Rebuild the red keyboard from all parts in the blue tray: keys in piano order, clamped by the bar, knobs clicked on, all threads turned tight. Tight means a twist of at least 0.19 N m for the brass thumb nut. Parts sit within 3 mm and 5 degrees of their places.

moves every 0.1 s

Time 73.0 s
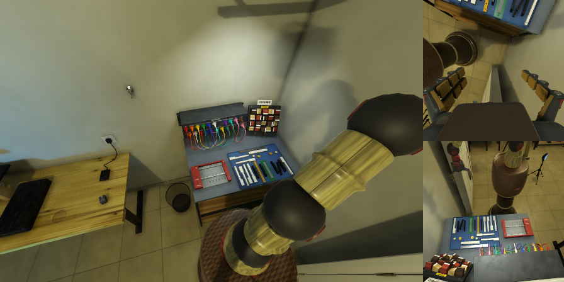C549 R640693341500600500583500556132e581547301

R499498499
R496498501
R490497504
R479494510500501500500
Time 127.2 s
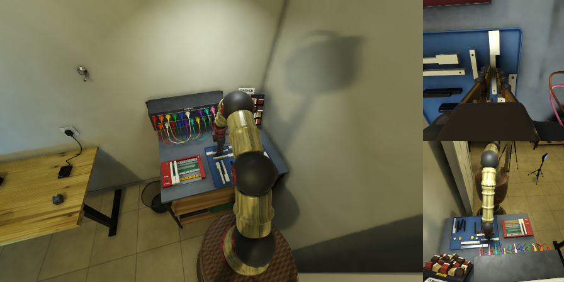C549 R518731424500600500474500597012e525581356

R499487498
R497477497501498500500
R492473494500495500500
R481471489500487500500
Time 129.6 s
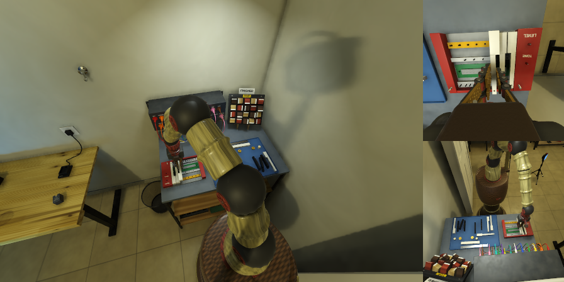C549 R452720385500600501404501473012e490568332

hold
R502498500
R503499501
R504499501
hold
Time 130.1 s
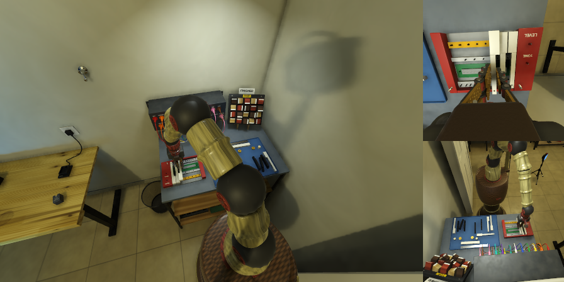C549 R452720386500600501404501473012e491568332

hold
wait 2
R501501500
R501503500
R501505500
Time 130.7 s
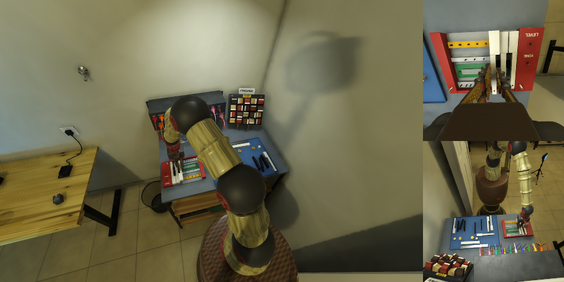C549 R453721386500600501404501473012e490569333

R501504500
R502504500
R502503500
R501503499
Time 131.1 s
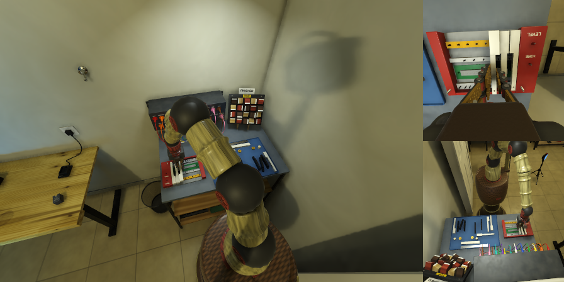C549 R453724386500600500404501473012e490570334

R501503499
R501504500499500500500
R501504500
R501504500
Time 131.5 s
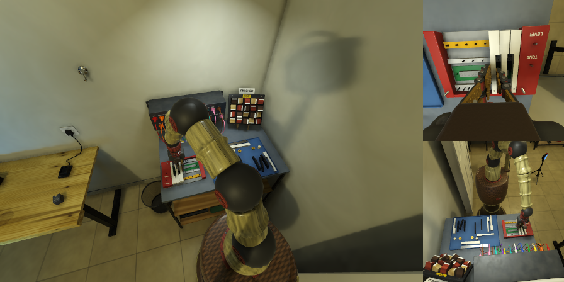C549 R453726386500600500404500473012e489572335

R501503500
hold
hold
R502499499500500500510
R502498499500500500504
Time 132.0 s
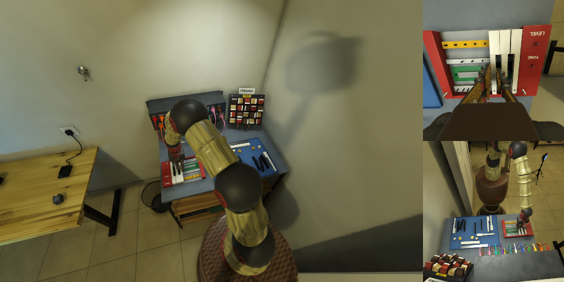C549 R453727386500600500404500473012e489573335

hold
R501498500
hold
hold
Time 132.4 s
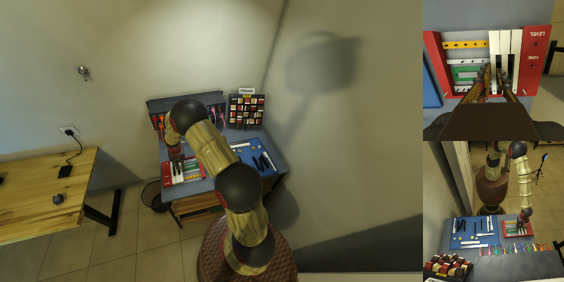C549 R453727386501600500404500473016e489573335

hold
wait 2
R501492500
R503485500500500500505
R510477501500503500500
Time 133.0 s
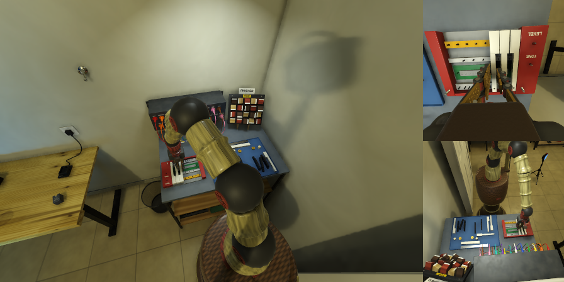C549 R453723386501600500404501473016e490571334

R521474501500507500500
R537476504500517501500
R551482506500528500500
R562489508500536500500
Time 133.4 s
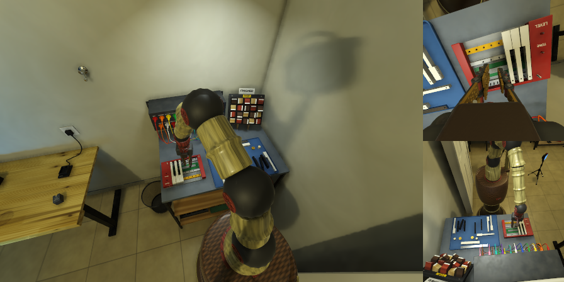C549 R468715388500600500400500501021e499563332

R566492509500539500500
R569495509500541500500
R569497509499541499500
R569498509499541499500
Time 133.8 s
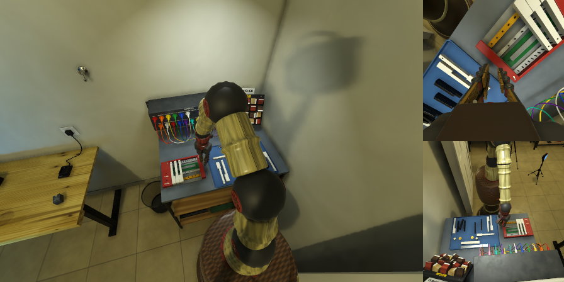C549 R491714391499600500412499548021e513559333

R569499509500541499500
R570499509500541499500
R570498509500541498500
R569498509500542498500
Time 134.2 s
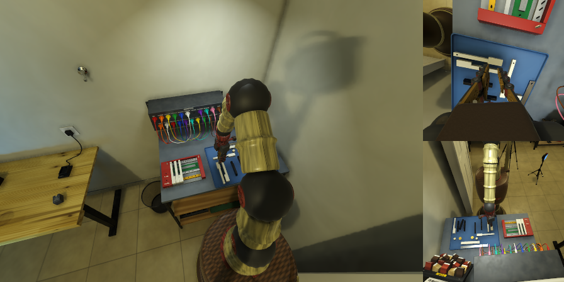C549 R522714396499600500458500591021e527559335

R568498509500542499500
R568499508500541499500
R569498509500541499500
R569498509500541498500
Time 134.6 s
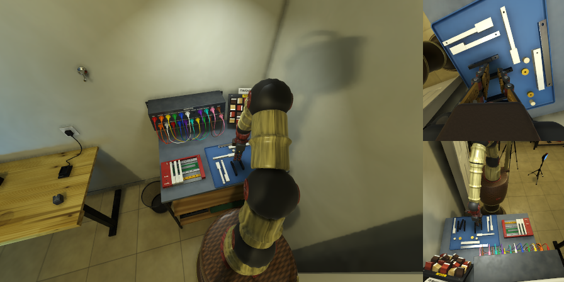C549 R545714399498600500506500600021e541560337

R569498509500541498500
R568499508500541499500
R568499508500541499500
R569500509500541499500
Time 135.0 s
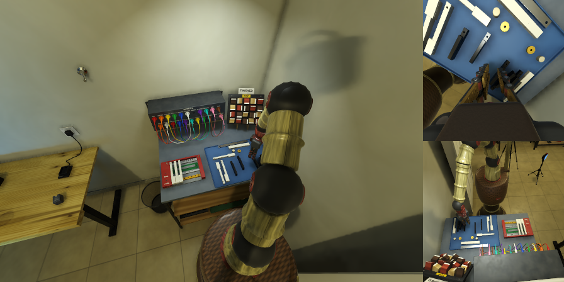C549 R576714403499600500565501576021e555563339

R568502509500541499500
R563505508500538499500
R556508507500534498500
R544512506500525498500
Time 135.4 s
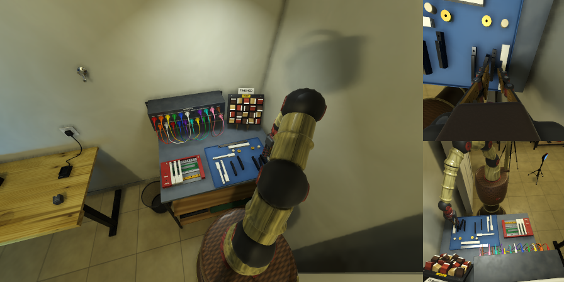C549 R599717406499600500593501536021e568569341

R533515504500517499500
R519514502500509499500
R509512500
R501506499
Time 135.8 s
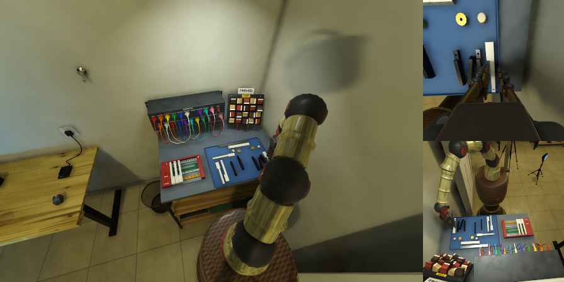C549 R606723407499600500597501525021e573575344

hold
hold
hold
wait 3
R498498498
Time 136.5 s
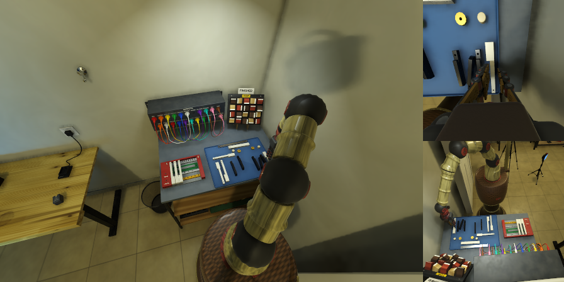C549 R606723407500600500597500525021e573576344

hold
hold
R500498499
hold
hold
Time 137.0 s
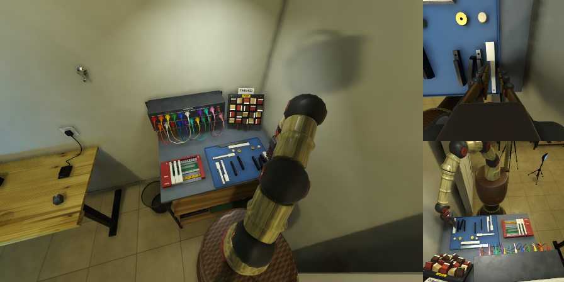C549 R606723407500600500597500525021e573575344

R499503497
R499508496
R499514495
R500515497
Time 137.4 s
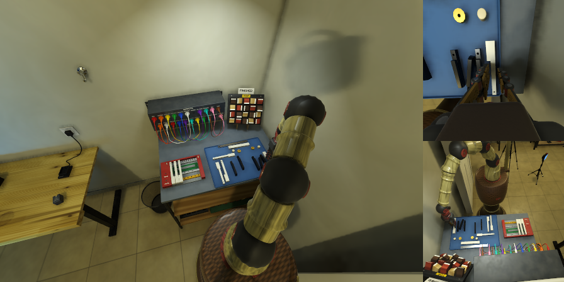C549 R606727406500600500597500525021e574577345

R500513498
R500508499500500500488
R500502499
R499500498
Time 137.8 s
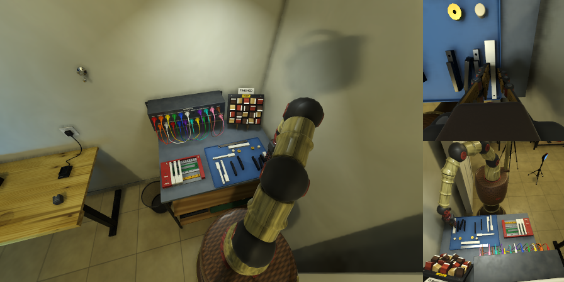C549 R606731406500600500597500525021e575580347

hold
hold
hold
R500499499
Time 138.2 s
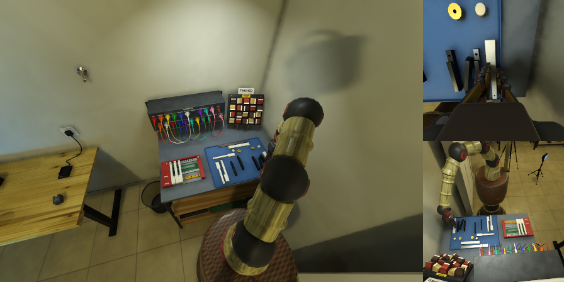C549 R606731406500600500597500525012e575580347

hold
R500499499501500500496
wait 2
R500492499500500500500
R499485499
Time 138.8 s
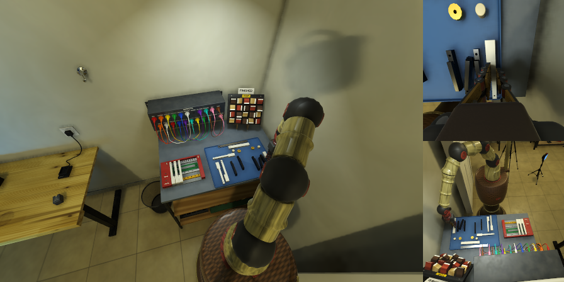C549 R606730406500600500597500525012e575580347

R496474499
R491468497500497500500
R477469495500489500500
R463475492500479500500
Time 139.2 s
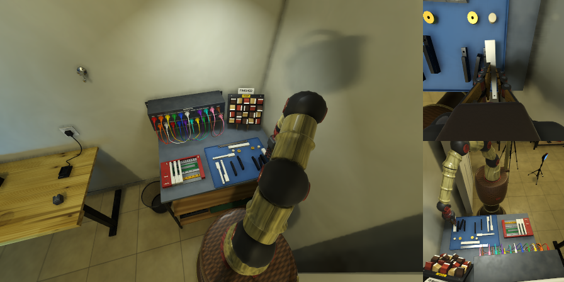C549 R602720406500600500595500530012e570572342

R447483490500469500500
R438487489500462500500
R432491489499459501500
R431493488499458501500
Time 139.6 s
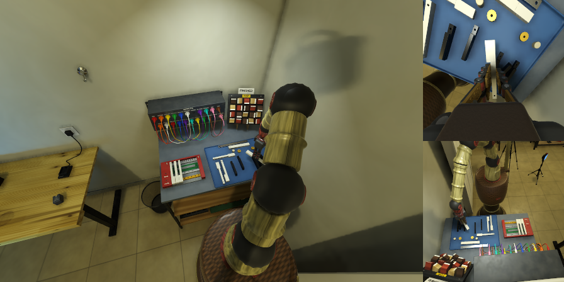C549 R576714402501600500565500576012e558564339

R432496488500458501500
R432496488500457501500
R431496488500457501500
R431496488500458501500
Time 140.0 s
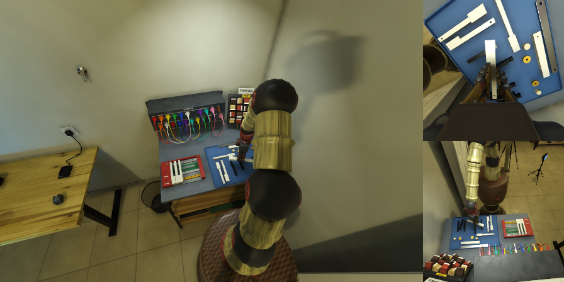C549 R549713397501600500511500599012e543559336

R431497488500458501500
R431497489500457501500
R431497488499457501500
R431496488499458501500
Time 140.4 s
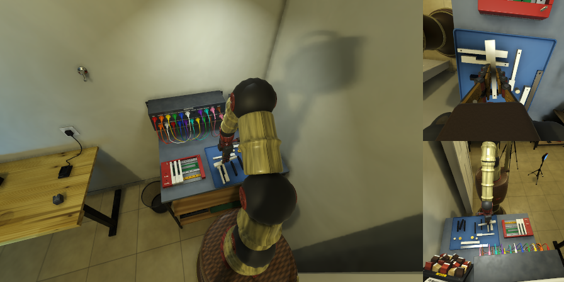C549 R522713393502600500454501589012e530557333

R431496488500458502500
R431497488500457502500
R431497488500457502500
R431497489500458501500
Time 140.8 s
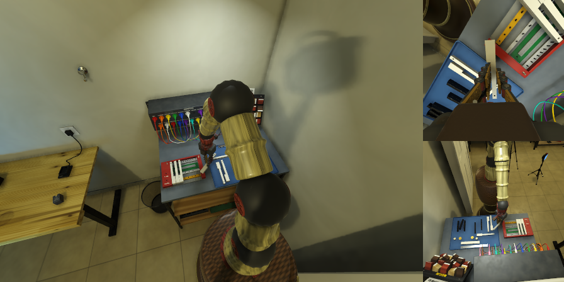C549 R498712389501600500416501555012e516557330

R431498490500458501500
R432500489500458501500
R436503490499460501500
R443507491499465501500
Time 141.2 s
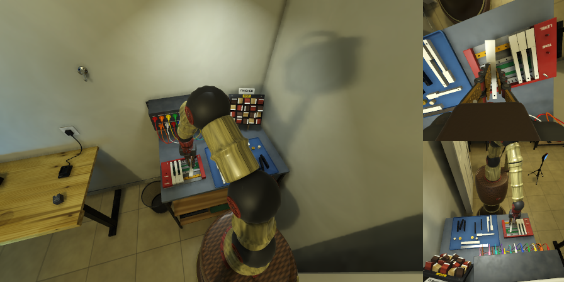C549 R469713384501600500400502495012e503559329

R455512493500474502500
R467515495500483502500
R482515497500491501500
R493512500
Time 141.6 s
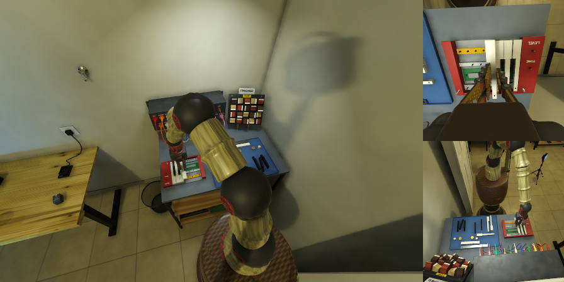C549 R457719382501600500404501473012e494565330

R499507500
hold
hold
hold
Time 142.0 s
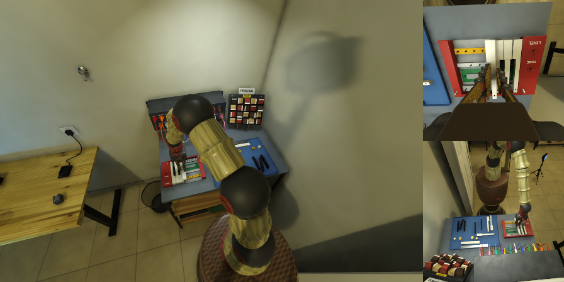C549 R456720382501600500404501473012e493566331

hold
hold
R503499501
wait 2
Re497499505
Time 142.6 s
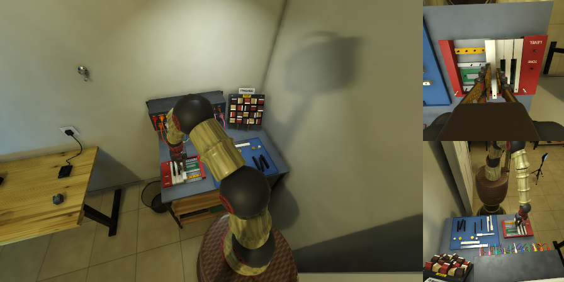C549 R457720383501600500404501473012e493567331

hold
hold
R501499499
R502501499
